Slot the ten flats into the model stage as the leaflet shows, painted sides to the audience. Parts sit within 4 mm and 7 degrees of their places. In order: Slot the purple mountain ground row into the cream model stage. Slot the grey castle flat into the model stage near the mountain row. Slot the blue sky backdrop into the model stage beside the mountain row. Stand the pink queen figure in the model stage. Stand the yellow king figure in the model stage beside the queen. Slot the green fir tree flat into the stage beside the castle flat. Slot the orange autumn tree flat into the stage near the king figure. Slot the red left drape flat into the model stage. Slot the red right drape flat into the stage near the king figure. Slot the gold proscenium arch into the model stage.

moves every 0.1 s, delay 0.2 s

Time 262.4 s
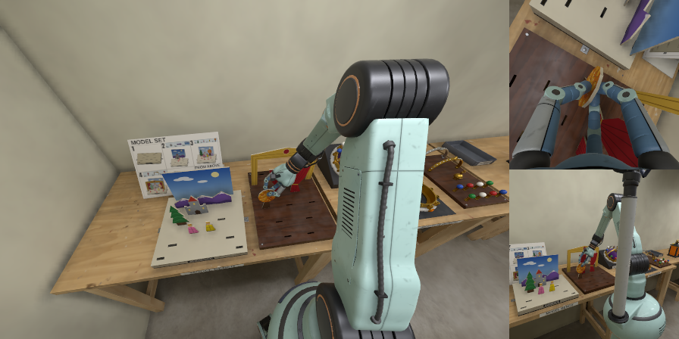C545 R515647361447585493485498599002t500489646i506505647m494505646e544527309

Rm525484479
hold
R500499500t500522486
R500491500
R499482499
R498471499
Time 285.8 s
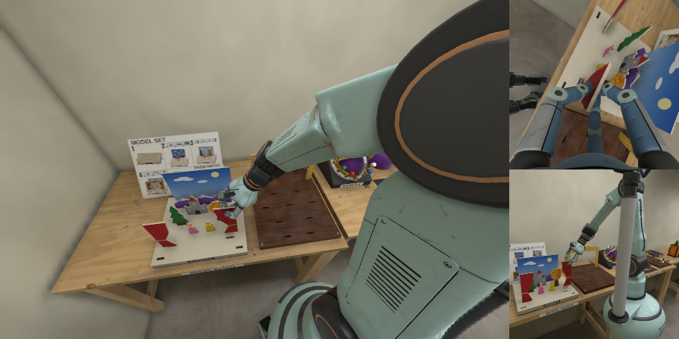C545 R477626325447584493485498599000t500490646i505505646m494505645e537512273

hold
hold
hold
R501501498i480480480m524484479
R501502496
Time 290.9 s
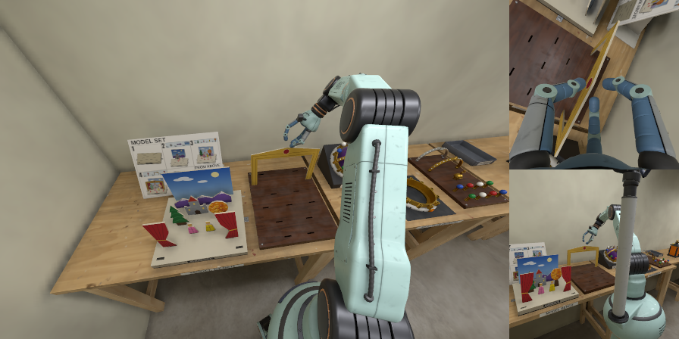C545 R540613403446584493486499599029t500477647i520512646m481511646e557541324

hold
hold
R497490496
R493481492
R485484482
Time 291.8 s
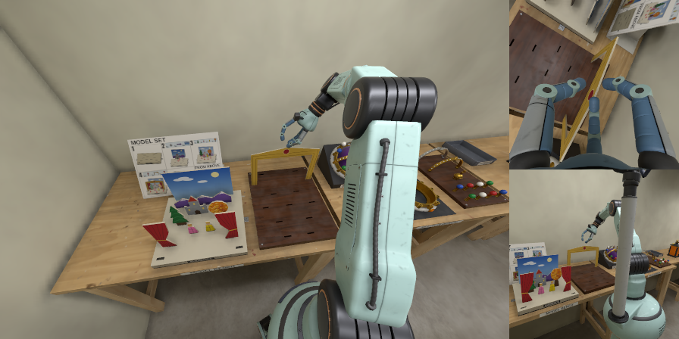C545 R532607393446584494486498599029t500477647i520512646m481511646e551530312

R466502459
R466503459
R467503459
R467504460
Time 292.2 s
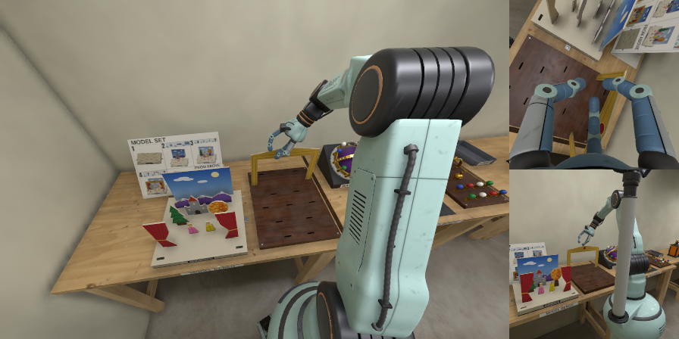C545 R517608375446584494486498599029t500477647i520512646m481511646e544520297

R467505460
R467507460
R466508459
R466508459
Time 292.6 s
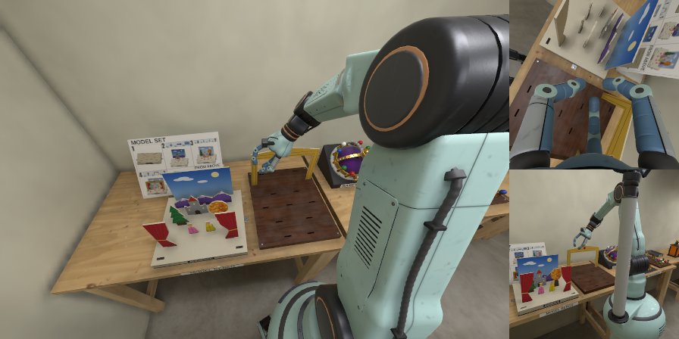C545 R502610357446584494486498599029t500477647i520512646m481511646e540514283

R467508461
R467508461
R469508463
R475509469
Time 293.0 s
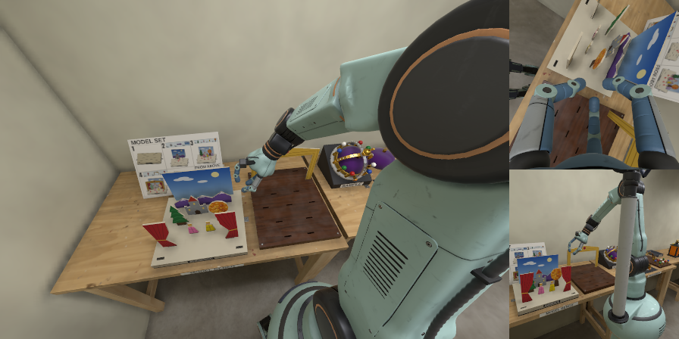C545 R487614339446584494486498599029t500477647i520512646m481511646e539511272

R482511479
R491514490
R497516497
R499511500
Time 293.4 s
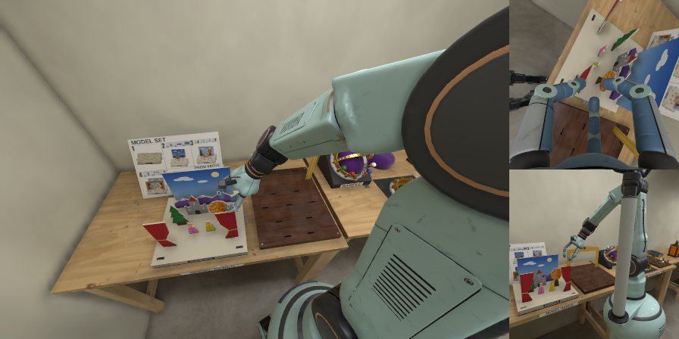C545 R477619327446584494486498599029t500477647i520512646m481511646e538511270

R500506500
hold
hold
hold
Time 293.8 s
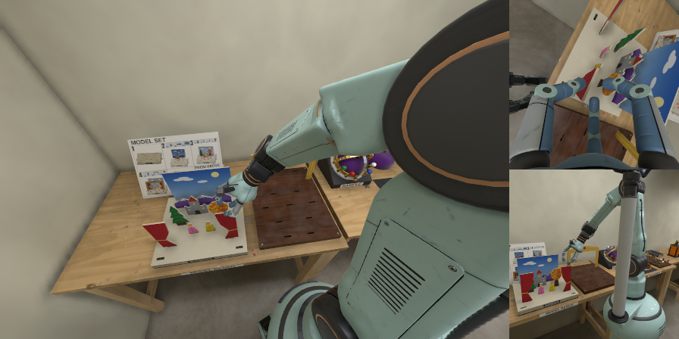C545 R477623326446584494485498599029t500477647i520512646m481511646e537512272

R500510500t500506500i496498500m503498500
R500520500
R500524500500500499500t500506499i496498500m503498500
R501522500t500506500i496497500m504498500
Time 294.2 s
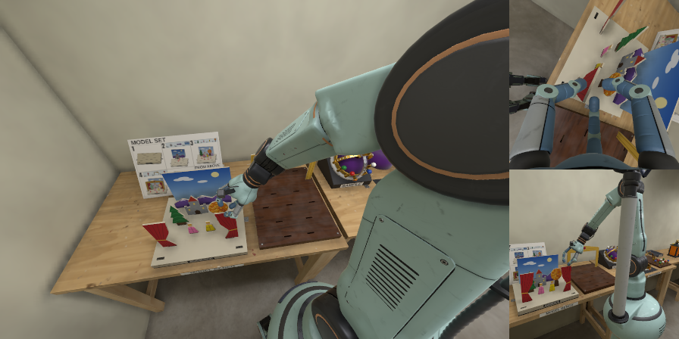C545 R477627326446584494485498599023t500481647i517510646m483510646e536512275

R501517500t500505500i496497500m503498500
R500511500t500504500i496497500m504498500
R500506500t500505500i496498500m504498500
R500504500t500500499i496497500m504498500
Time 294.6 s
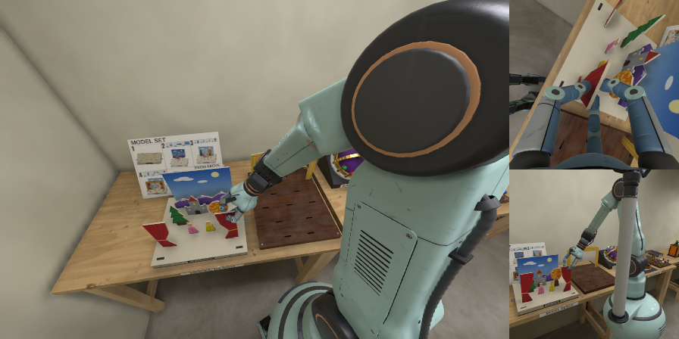C545 R477635326447584494485498599013t500487647i513508647m487508646e533514281

Rt500499500i495497500m504497500
Ri495496499m504497500
Ri495496499m504497500
Ri495496500m505497500
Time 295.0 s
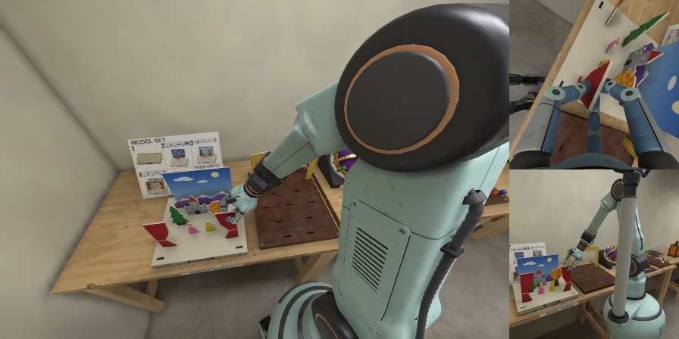C545 R477636326447584494485498599007t500487647i509506647m491506647e533515282

Rt500506497i494496496m505496496
Rt500515492i484490488m515491489
Rt500523486i476485478m524486479
Rt500523486i475484478m526485478
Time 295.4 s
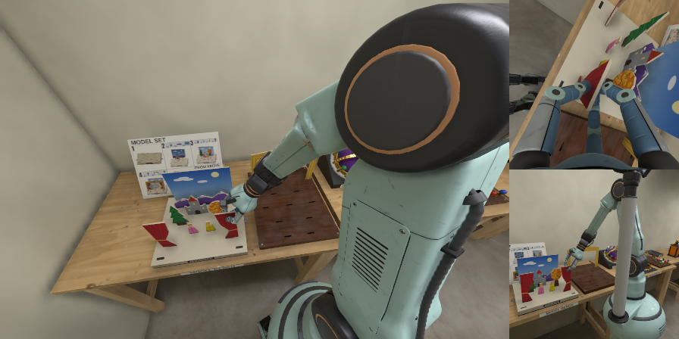C545 R477636326447584494485498599002t500488646i506504646m494504646e533515282

hold
R500500499i475484478
R500500498
R500501497
R501501497
R501501498
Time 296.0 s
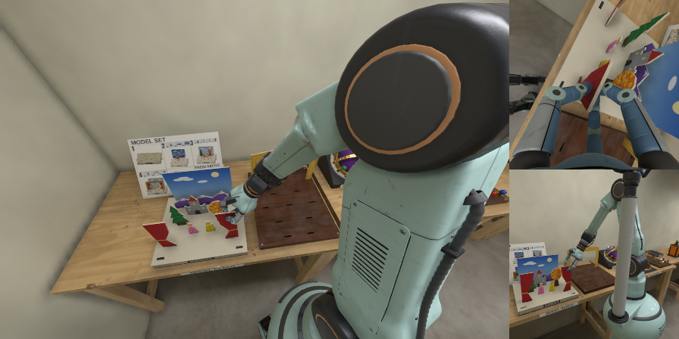C545 R477636326447584494485498599000t500489646i505504646m494504645e533514281

R500500499
hold
hold
Rt500517491i480488485m520488485
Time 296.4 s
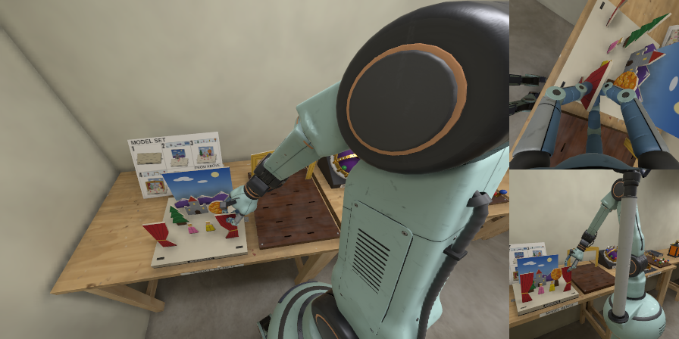C545 R477636325447584494485498599000t500489646i505504646m494504645e533514281

R500499500t500506498i493495496m507496496
Rt500499500i501500500m499500500
R500497500t500497500i503501500m497501500
R500490500t500496499i504502499m496502499
R501480500t500488499i512506500m489506500
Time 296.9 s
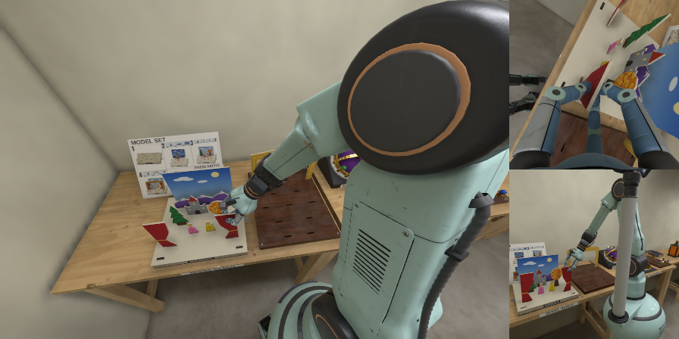C545 R477636325447584494485498599005t500486647i507505646m492505646e533514280

R503469502t500489500i512506501m489506501
R506464506t500496500
R514469517
R523479529t500502500
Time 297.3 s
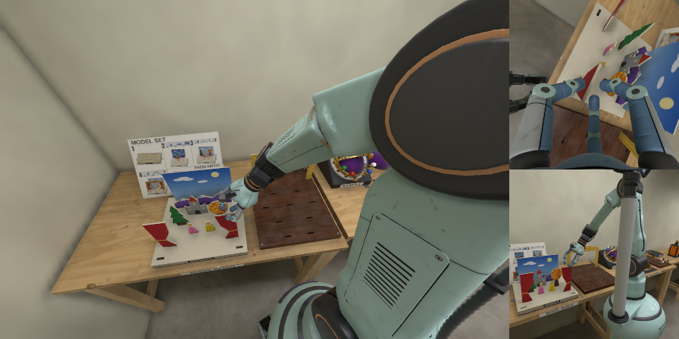C545 R479623326447584494485498599028t500475646i518511647m482511646e538511272

R530486537
R533490541
R533491541
R534491542500500500500
